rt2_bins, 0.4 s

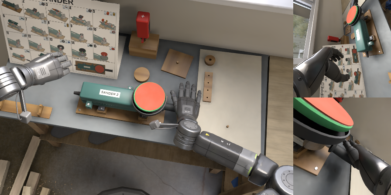R 495 -158 10, 15 2 -99, 99 0 15, 29, tips 56 104 74, 27 143 97, 4 153 102, -17 145 97, -40 122 85. L 484 259 223, 44 25 -86, -49 87 0, 63, tips 15 -8 124, 21 -86 126, 4 -86 126, -12 -86 121, -28 -88 109. Base. Camera 96 -94 1143, 36 5 -93, 16 -99 0

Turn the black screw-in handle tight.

0 134 127 139 128 128 128 178 129 127 128 128 128 128 128 128 128 128 128 128 128 128 128 129 127 128 128 128 128 87 128 128 128 128 128 128 128 128 128 128 128 128 128 128 128 128 128 128
